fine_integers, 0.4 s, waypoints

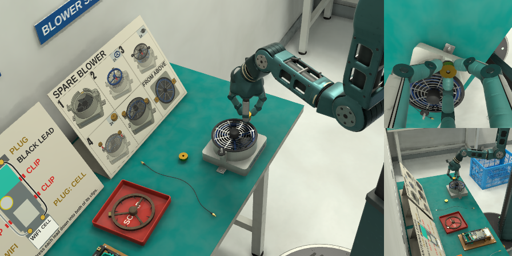R 407 41 89, 0 0 -100, -95 -30 0, 21, tips 0 -19 152, 17 10 152, -16 9 152. Camera -400 712 1076, 61 -36 -70, -57 -82 -7
40676,4076,8946,25282,-18620,76,2087,0,-1853,15195,1650,953,15218,-1612,931,15232

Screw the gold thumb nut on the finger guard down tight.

40606,4138,8950,25294,-18583,96,2322,0,-1980,15198,1788,1075,15252,-1733,943,15230
